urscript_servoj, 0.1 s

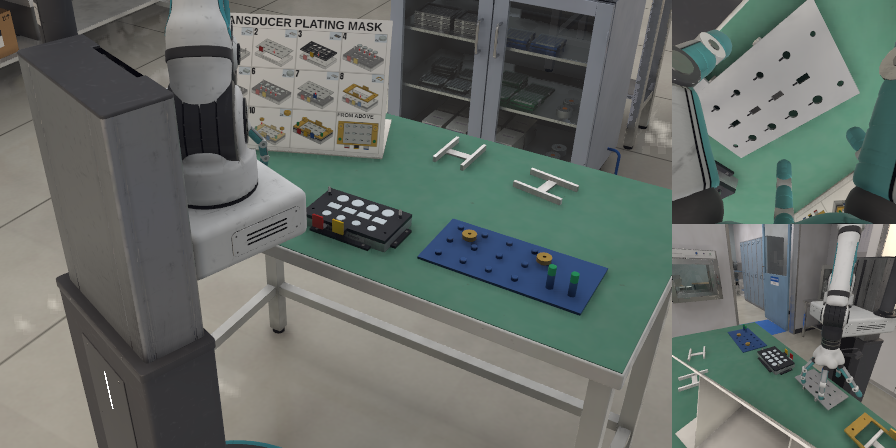R joints -55 24 132 3 23 35, 273 318 62, -1 2 -100, 95 30 0, 135, tips 0 -76 147, 113 -37 129, 44 61 147, -44 61 147, -112 -37 129. Torso joints 715. Base. Camera -474 -977 919, 52 65 -56, 78 -63 -1
servoj([-0.9651, 0.4199, 2.3087, 0.0501, 0.3993, 0.6102])
rq_move(38)
set_thumb([0.000, -0.076, 0.147])
set_index([0.113, -0.037, 0.129])
set_middle([0.044, 0.061, 0.147])
set_ring([-0.044, 0.061, 0.147])
set_little([-0.112, -0.037, 0.129])
set_torso([0.715])
set_base([0.000, 0.000, 0.0000])

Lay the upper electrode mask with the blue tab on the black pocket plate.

servoj([-0.9632, 0.4363, 2.3063, 0.0556, 0.3848, 0.6003])
rq_move(37)
set_thumb([0.000, -0.075, 0.147])
set_little([-0.113, -0.037, 0.129])
